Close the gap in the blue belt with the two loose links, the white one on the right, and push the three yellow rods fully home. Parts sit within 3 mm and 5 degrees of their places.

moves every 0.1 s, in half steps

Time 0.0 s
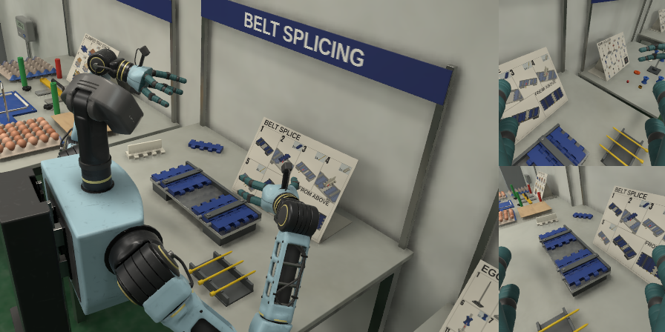C530 R521660508478525594598510520112t519434631i519566631m481566631r481434631e512708416 L453632584594527480482491402112t519566631i519434631m481434631r481566631e378689589

R498500498 L498498498
R498492498
R498482498
R500462496
R500442496 L500500496
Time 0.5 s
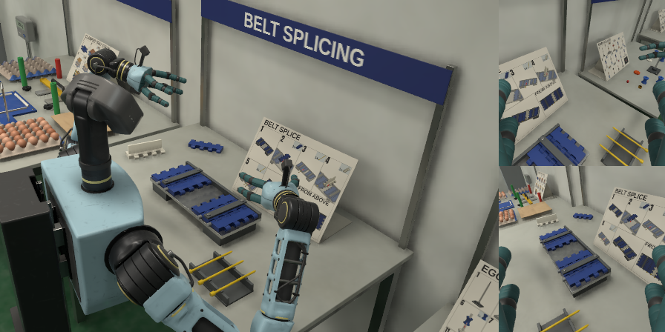C530 R521658509478526594597510520112t519434631i519566631m481566631r481434631e514706417 L453632584594527480482490402112t519566631i519434631m481434631r481566631e378689589

R500438496
R498446498
R498466498
R498482498
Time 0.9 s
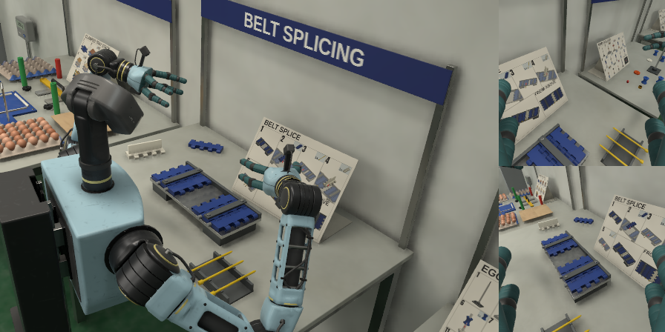C530 R521648509478526594597511520112t519434631i519566631m481566631r481434631e519700420 L454632584594527480482490402112t519566631i519434631m481434631r481566631e378689589

R498492496
hold
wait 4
R498500496
hold
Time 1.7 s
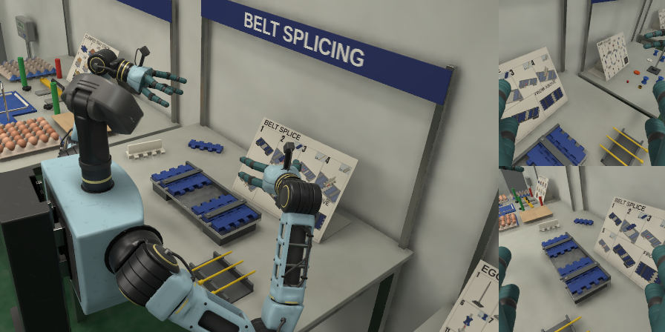C530 R521648508478525594597510520112t519434631i519566631m481566631r481434631e519699420 L454632584594527480482490402112t519566631i519434631m481434631r481566631e378689589

hold
R498498496
hold
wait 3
B499504498
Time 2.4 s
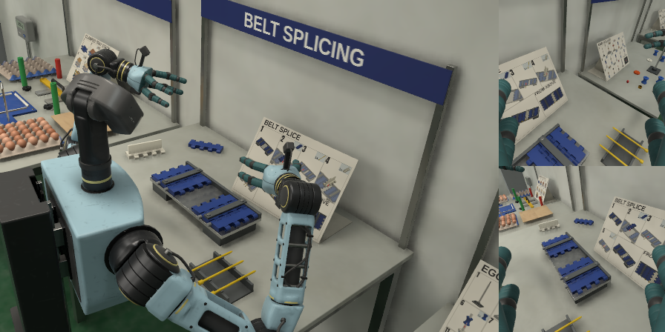C530 R521647508478525594597510520112t519434631i519566631m481566631r481434631e519699420 L454632584594527480482490402112t519566631i519434631m481434631r481566631e378689589

B498511494
B497520489
L492500504 B496528485
B495535481
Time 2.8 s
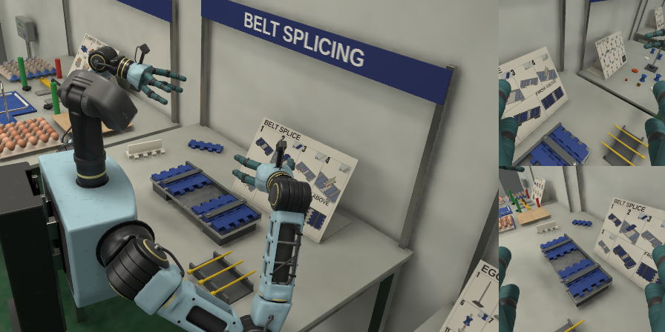C530 R516648511482525595598511516112t519434631i519566631m481566631r481434631e513699423 L452632589593527477479491403112t519566631i519434631m481434631r481566631e376689596

B494541477
B493547474
B492553471
B492557469
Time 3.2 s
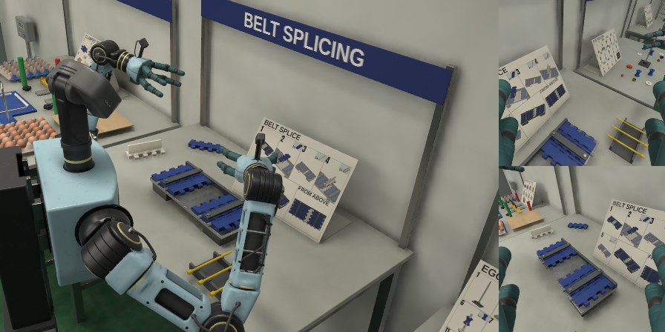C530 R506648519489525596599511508112t519434631i519566631m481566631r481434631e497699431 L448632602591527470471491405112t519566631i519434631m481434631r481566631e374689614

B492561466
B492564465
R500500500 B491566464
B491567463
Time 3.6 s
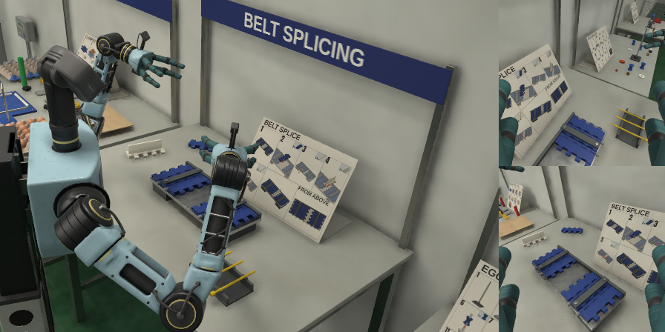C530 R494648532499525597599510498112t519434631i519566631m481566631r481434631e476699444 L445632621588527460462490408112t519566631i519434631m481434631r481566631e372689638

B491567463
B491567464
B491565465
B491562466
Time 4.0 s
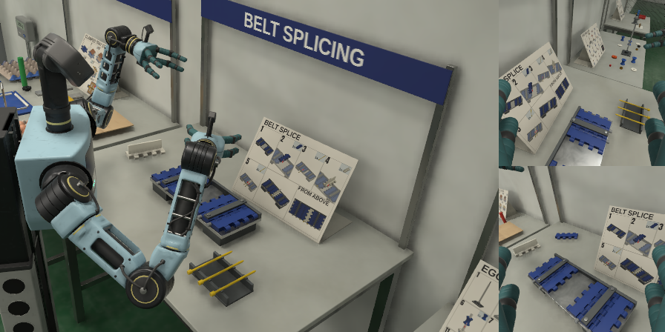C530 R483647546510525596599510487112t519434631i519566631m481566631r481434631e456700461 L443632639583527451452490413112t519566631i519434631m481434631r481566631e373689665

B492558468
B493553470
B493548473
B494542477
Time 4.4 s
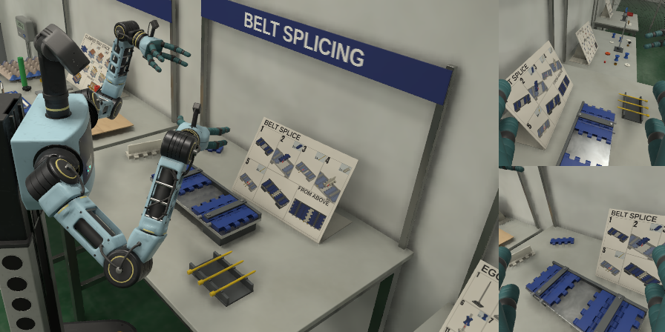C530 R476648557518525595597510479112t519434631i519566631m481566631r481434631e440700475 L444632654579527444445490417112t519566631i519434631m481434631r481566631e376689686

B495536481
B496529484
B496521488
B498513493
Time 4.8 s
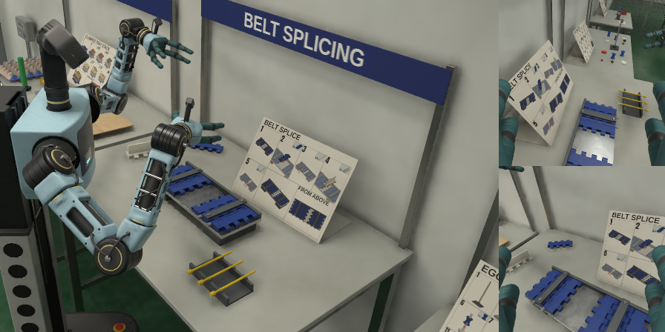C530 R472648563522526594596510475112t519434631i519566631m481566631r481434631e432700484 L445632661576527441441490420112t519566631i519434631m481434631r481566631e378689697

hold
hold
hold
hold
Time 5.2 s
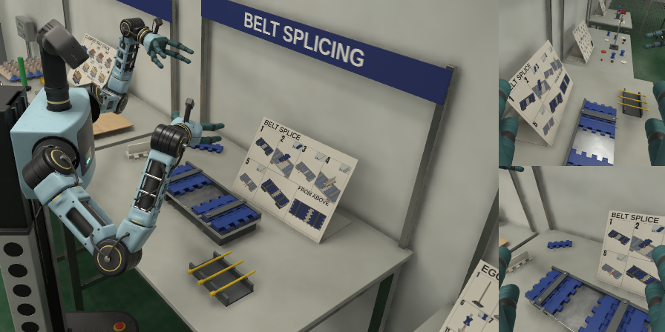C530 R472648563522525594596511475112t519434631i519566631m481566631r481434631e432700485 L445632661576527441441491420112t519566631i519434631m481434631r481566631e379689699

hold
R497508490 L496498500t500494500i500506500m500506500r500494500
R501520476 L498496498t500488500i500512500m500512500r500488500
R505540452 Lt500488500i500512500m500512500r500488500
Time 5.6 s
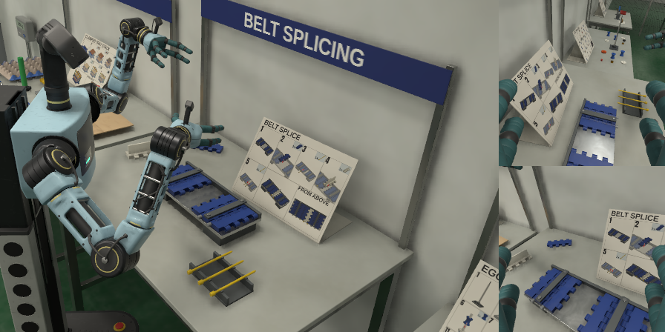C530 R472650561522525594596510475112t519434631i519566631m481566631r481434631e430701484 L445632661576527441441490420100t519558631i519441631m481441631r481559631e379689699

R508556431 Lt500489500i500511500m500511500r500489500
R509570417 Lt500489500i500511500m500511500r500489500
R511576411 Lt500489500i500511500m500511500r500489500
R511580407 Lt500489500i500511500m500511500r500489500
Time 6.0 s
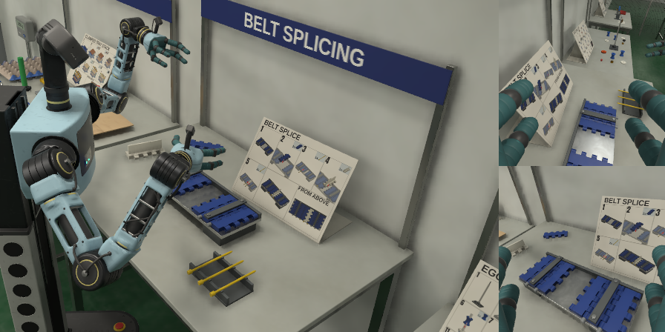C530 R474661547522525594596510475112t519434631i519566631m481566631r481434631e420708480 L445631661576527441441490420074t519544631i519454631m481454631r481546631e379688699

R513580407 Lt500489500i500511500m500511500r500489500
R513582407 Lt500499500i500501500m500501500r500499500
R513582409 Lt500493499i500511499m500511499r500489499
R511578411 Lt500497500i500504500m500504500r500496500
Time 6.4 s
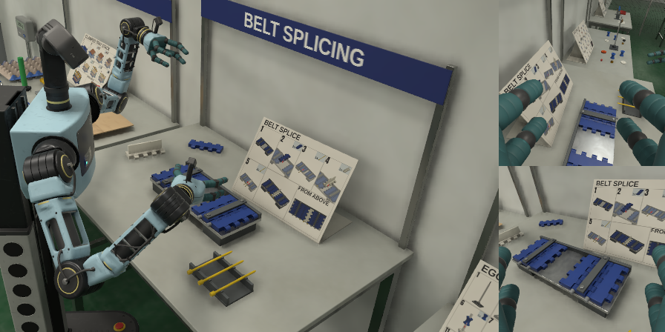C530 R477675532522525594596510475112t519434631i519566631m481566631r481434631e410713478 L445631661576527441441490420058t519537631i519462631m481462631r481538631e379688699

R509572415 Li500504500m500504500r500496500
R508558431 Lt500492499i500511499m500511499r500489499
R505542452 Lt500499500i500501500m500501500r500499500
R502524474 Lt500501500
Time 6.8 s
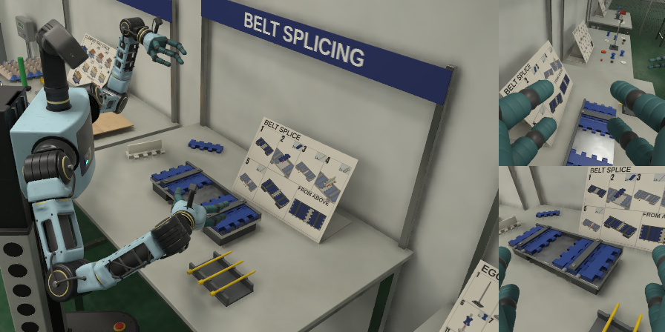C530 R479685521522525594596510475112t519434631i519566631m481566631r481434631e405715477 L445631661576527441441490420046t519531631i519469631m481469631r481531631e379688699

hold
hold
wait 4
L496498498
L494498498
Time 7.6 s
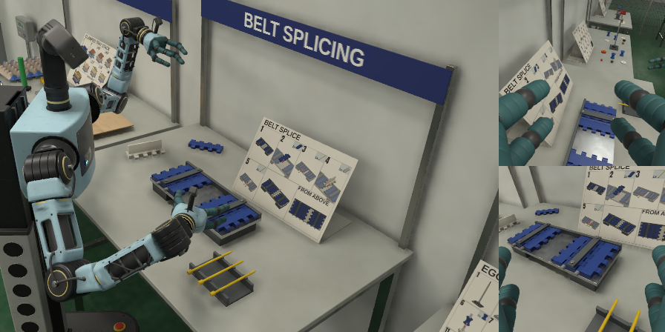C530 R479686520522526594596511475112t519434631i519566631m481566631r481434631e404715477 L445631661576527441441490420052t519534631i519466631m481466631r481534631e379688699

hold
hold
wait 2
L502500500
L510504503500502502500
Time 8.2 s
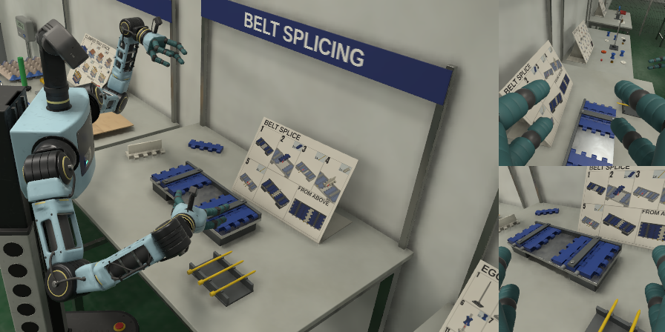C530 R479686520522526594596511475112t519434631i519566631m481566631r481434631e404715477 L445631661576527441441490420052t519534631i519466631m481466631r481534631e379688699

L524510507500502504500e512496499
L541518510500504508500e514492501
L559528513501506510500e524492499
Re504504506 L575540516503506514500e524490501
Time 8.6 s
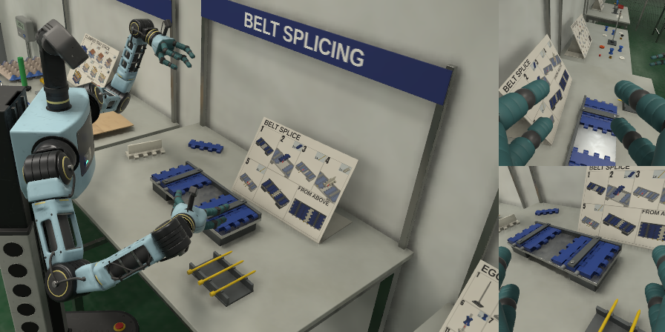C530 R479686520522526594596511475112t519434631i519566631m481566631r481434631e404715477 L452635663573531439439487422052t519534631i519466631m481466631r481534631e381687699

L589556517505506518500e532488498
L601574518507504522500e532486498
L609594520512504525500e534484498
L612618523516504529500e534482498
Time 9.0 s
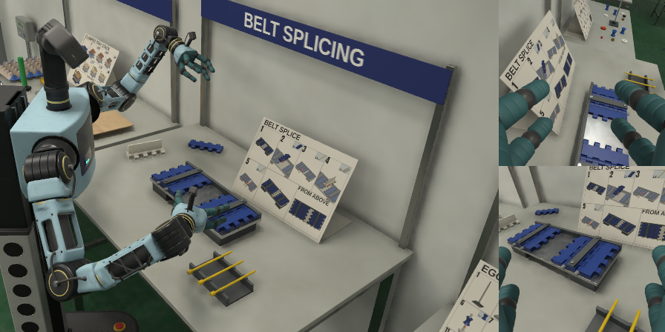C530 R479686520522526594596511475112t519434631i519566631m481566631r481434631e405715478 L470648666565543437438483424052t519534631i519466631m481466631r481534631e386685699

L610640530520502531500e534480498
L600660538526500535500e532478498
L587678551532498536500e530476498
L566690564536498538500e526476498
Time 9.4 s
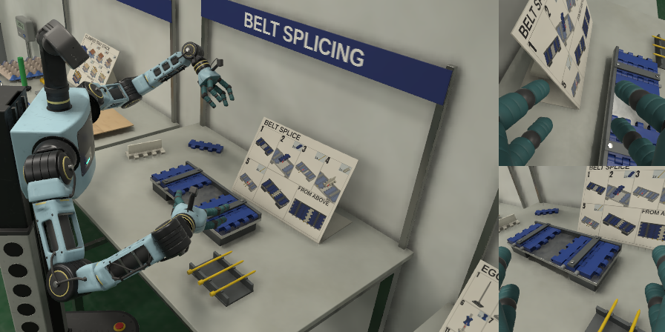C530 R479686520522526594596511475112t519434631i519566631m481566631r481434631e405715478 L487677673552564444440481422052t519534631i519466631m481466631r481534631e392682698

L543696582540496540500e524474499
L516694597545496541500e520474499
L491684613547496541500e518476499
L467668626549498541500e516476499
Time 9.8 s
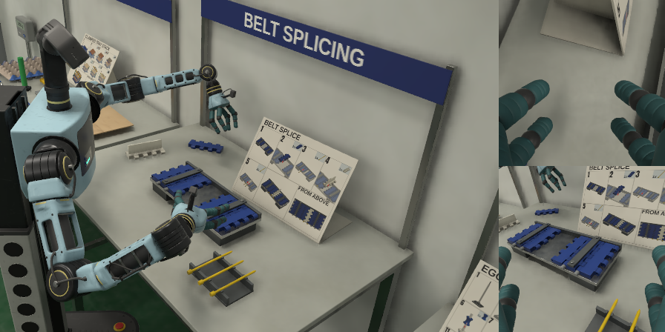C530 R479686520522526594596511475112t519434631i519566631m481566631r481434631e405715478 L490710690534586462445486418052t519534631i519466631m481466631r481534631e396677698

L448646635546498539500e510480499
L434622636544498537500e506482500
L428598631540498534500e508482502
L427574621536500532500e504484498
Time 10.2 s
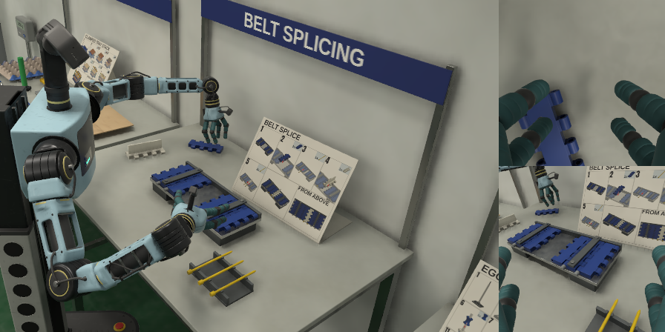C530 R479686520522526594596511475112t519434631i519566631m481566631r481434631e405715478 L478731713514598484448494415052t519534631i519466631m481466631r481534631e397674698

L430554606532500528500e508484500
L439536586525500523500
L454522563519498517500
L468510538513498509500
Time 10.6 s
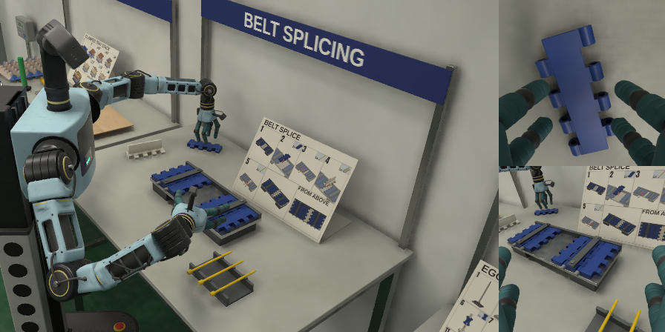C530 R479686520522526594596511475112t519434631i519566631m481566631r481434631e405715478 L469738727501600498448499414052t519534631i519466631m481466631r481534631e398672698

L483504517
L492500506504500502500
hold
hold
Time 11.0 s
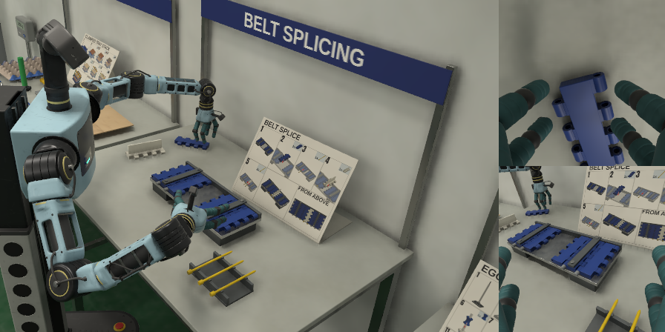C530 R479686520522526594596511475112t519434631i519566631m481566631r481434631e405715478 L467738729500600500449500414052t519534631i519466631m481466631r481534631e397672699

hold
hold
L492488500
L480478505
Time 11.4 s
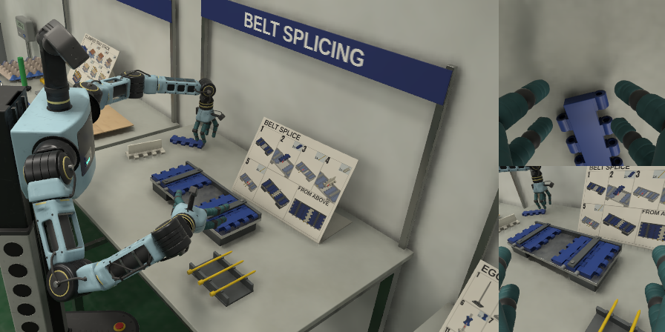C530 R479686520522526594596511475112t519434631i519566631m481566631r481434631e405715478 L467738729500600500449500414052t519534631i519466631m481466631r481534631e397672699

L455474515
L429478524
L410492531500500502500
L408506532
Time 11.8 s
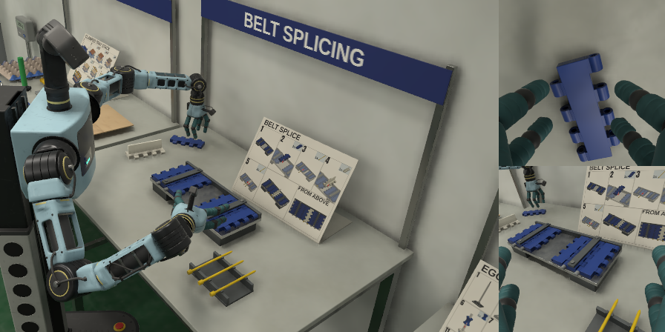C530 R479686520522526594596511475112t519434631i519566631m481566631r481434631e405715478 L455735733500600501448500414052t519534631i519466631m481466631r481534631e387669702

L429520524
L457526515
L480520505
hold
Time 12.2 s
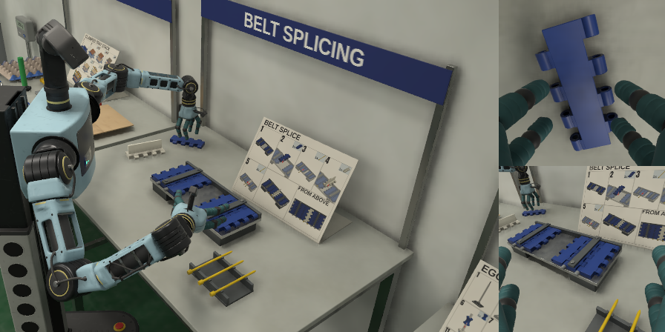C530 R479686520522526594596511475112t519434631i519566631m481566631r481434631e405715478 L448739736499600500448500414052t519534631i519466631m481466631r481534631e381668703

hold
hold
L496506500
L494516502
L494532502500502498500
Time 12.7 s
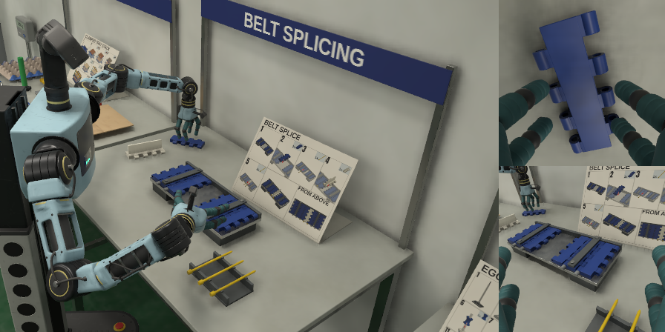C530 R479686520522526594596511475112t519434631i519566631m481566631r481434631e405715478 L448741736499600500448500414052t519534631i519466631m481466631r481534631e381668703

L494540502
L494538500
L494530498
L496516498
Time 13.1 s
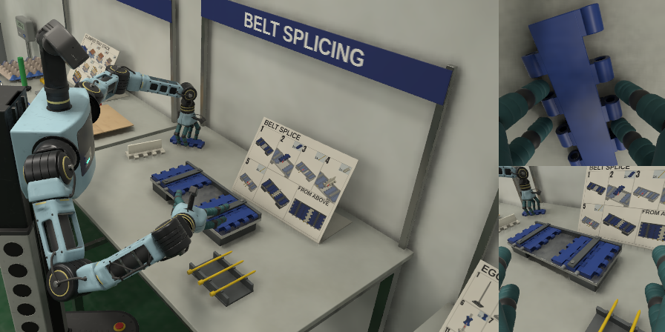C530 R479686520522526594596511475112t519434631i519566631m481566631r481434631e405715478 L447747736500600500448500415052t519534631i519466631m481466631r481534631e381670703

hold
hold
Lt500495500i500505500m500505500r500495500
hold
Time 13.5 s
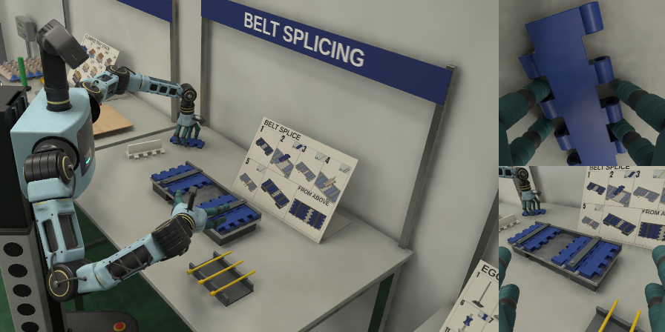C530 R479686520522526594596511475112t519434631i519566631m481566631r481434631e405715478 L447748736500600500448500415049t519532631i519467631m481467631r481533631e381670703

Lt500495500i500505500m500505500r500495500
Lt500495500i500505500m500505500r500495500
Lt500495500i500501500m500505500r500499500
Lt500495500m500505500
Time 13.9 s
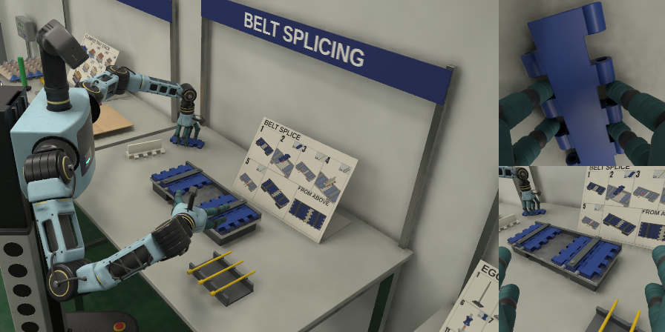C530 R479686520522526594596511475112t519434631i519566631m481566631r481434631e405715478 L447748736500600500448500415040t519526631i519470631m481473631r481530631e381670703

Lt500495500m500506500
Lt500495500m500506500
Lt500495500m500506500
Lt500495500m500506500
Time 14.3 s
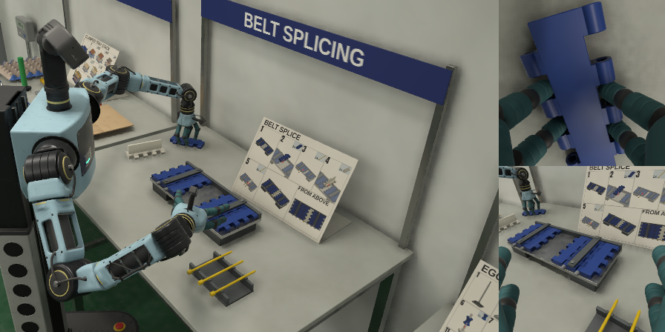C530 R479686520522526594596511475112t519434631i519566631m481566631r481434631e405715478 L447748736500600500448500415034t519520631i519470631m481479631r481530631e381670703

Lt500495500m500506500
Lt500497500m500506500
Lt500495498i500509498m500508497r500491498
Lt500486494i500523493m500521490r500477493
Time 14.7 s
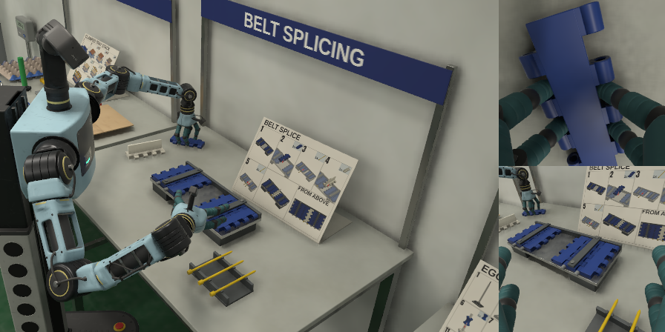C530 R479686520522526594596511475112t519434631i519566631m481566631r481434631e405715478 L447748736500600500448500415031t519518631i519470631m481482632r481529631e381670703

Lt500479489i500535486m500532482r500465486
Lt500478489i500536485m500534481r500464485
L498498498
Lr500466486
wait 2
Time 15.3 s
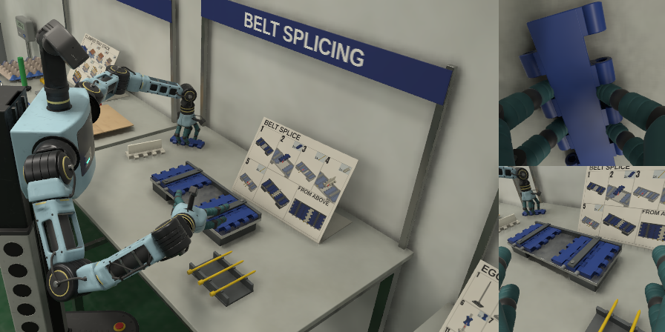C530 R479686520522526594596511475112t519434631i519566631m481566631r481434631e405715478 L447748736500600500448500415029t519517630i519472631m481482631r481527631e381670703

L500482498
L500460496
L501426484500496500500
L502400470500494500500
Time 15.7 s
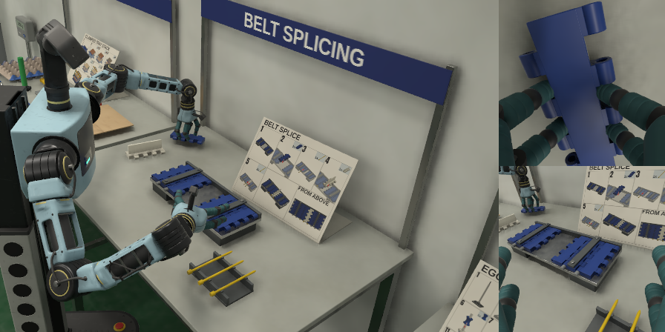C530 R479686520522526594596511475112t519434631i519566631m481566631r481434631e405715478 L447740735500600500449500414028t519517630i519472631m481482631r481527631e380668703

L507384449500490500500
L510388433500486500500
L515412409498480500500
L519442389498476500500
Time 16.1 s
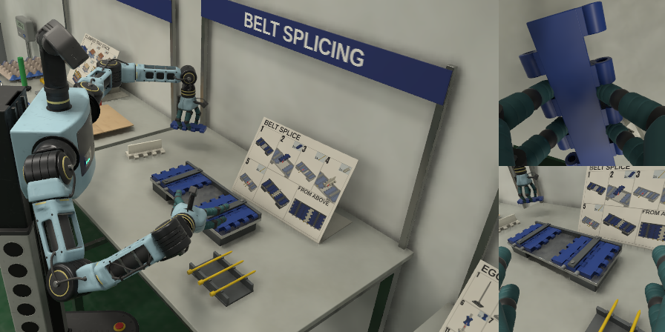C530 R479686520522526594596511475112t519434631i519566631m481566631r481434631e405715478 L450723724501600501457501410028t519517630i519472631m481482631r481527631e375664704

L523470372498472502500
L524488364498470502500
L524496360498470502500
L524498360498470500500
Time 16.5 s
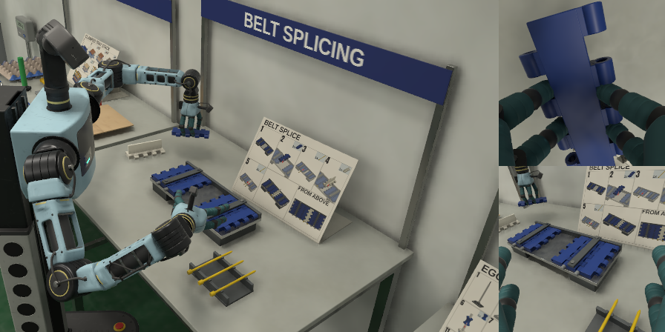C530 R479686520522526594596511475112t519434631i519566631m481566631r481434631e405715478 L454721701500600501473501404028t519517630i519472631m481482631r481527631e377665704

L524498360498470500500e544510495
L524498362498470500500e554508493
L524498362500470500500
L524500362500470500500
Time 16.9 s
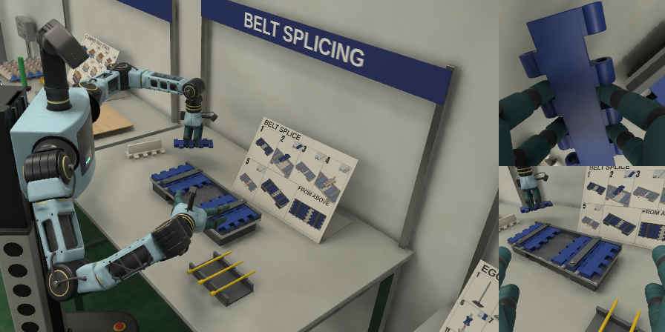C530 R479686520522526594596511475112t519434631i519566631m481566631r481434631e405715478 L459721678500600501491501400028t519517630i519472631m481482631r481527631e385666703

L524498362500470500500
L522498362498470500500
L522498364498472498500
L522498364498472498500
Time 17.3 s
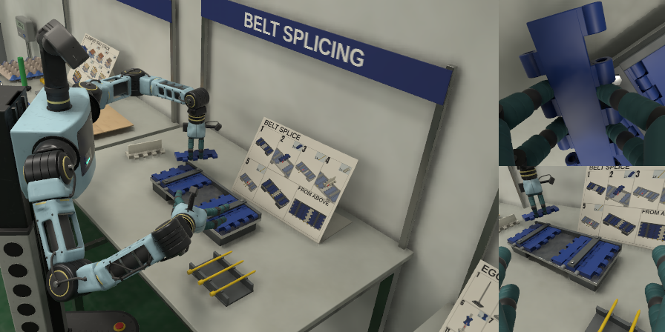C530 R479686520522526594596511475112t519434631i519566631m481566631r481434631e405715478 L464721655500600501508501400028t519517630i519472631m481482631r481527631e399670698

L524498364498470498500
L524498364498470500500
L524500366500470500500
L522504368500472500500
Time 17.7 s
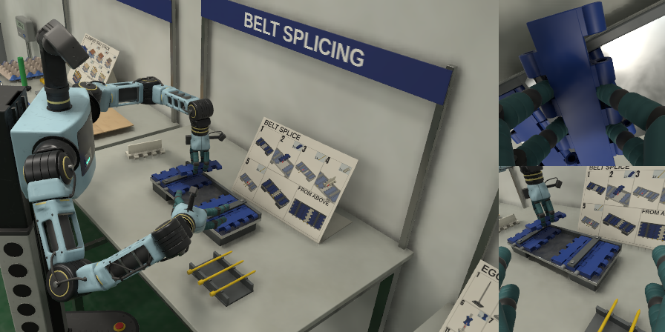C530 R479686520522526594596511475112t519434631i519566631m481566631r481434631e405715478 L469721631499600501526501403028t519517630i519472631m481482631r481527631e415673688

L521516375500472498500
L517530387498476498500t500479491m500534480
L513538413498480498500
L509536443
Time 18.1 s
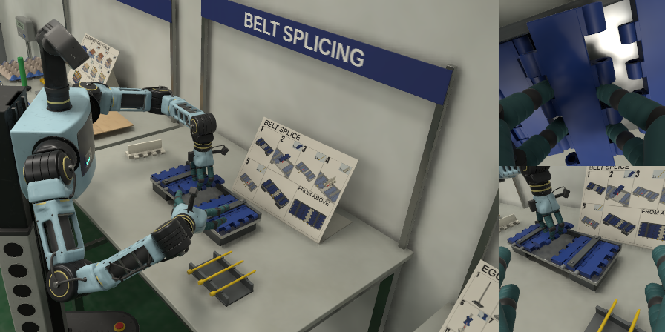C530 R479686520522526594596511475112t519434631i519566631m481566631r481434631e405715478 L472726613499600501539501408028t519517630i519472631m481482631r481527631e427677675

L502522472500494498500
R496498502
hold
L498500502
hold
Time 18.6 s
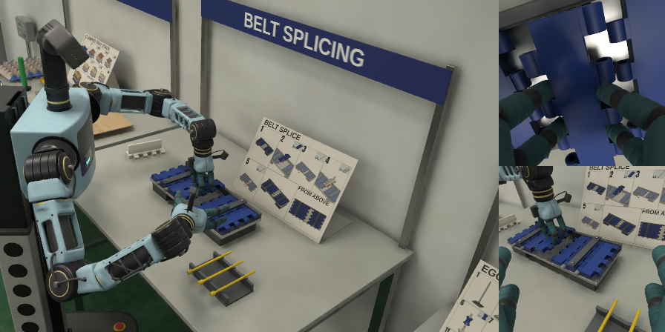C530 R479686520522526594596511475112t519434631i519566631m481566631r481434631e404715478 L473728611500600501540501409028t519517630i519472631m481482631r481527631e428678672

hold
hold
hold
L498498504
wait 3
